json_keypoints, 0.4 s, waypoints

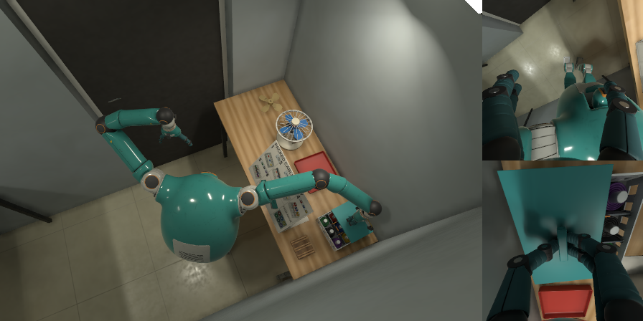R 109 -789 103, -2 3 -100, -58 81 4, 8, tips 0 -13 145, 12 12 146, -12 13 146. L 277 179 348, -1 0 -100, 0 -100 0, 126, tips 0 75 145, 12 -74 147, -12 -74 147. Base. Camera -341 -245 1681, 40 6 -92, 18 -98 1
{"right": {"points": [111.7, -793.2, 222.7, 117.1, -800.6, 102.3, 100.7, -777.9, 103.4], "thumb": [0.0, -12.7, 144.7], "index": [11.5, 12.2, 146.4], "middle": [-11.5, 12.6, 146.0]}, "left": {"points": [277.5, 180.0, 467.8, 276.8, 106.4, 348.1, 276.7, 252.5, 347.5], "thumb": [0.0, 75.1, 145.4], "index": [11.5, -74.1, 146.5], "middle": [-11.5, -74.1, 146.5]}, "base": [0.0, 0.0, 0.000]}

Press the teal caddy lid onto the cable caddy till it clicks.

{"right": {"points": [88.3, -747.3, 216.3, 84.5, -748.3, 95.9, 72.9, -732.1, 97.8], "thumb": [0.0, 7.2, 134.1], "index": [11.5, -5.1, 138.6], "middle": [-11.5, -2.7, 139.2]}, "left": {"points": [277.5, 180.2, 467.8, 276.8, 106.6, 348.1, 276.8, 252.7, 347.5]}, "base": [-0.2, 0.0, 0.000]}
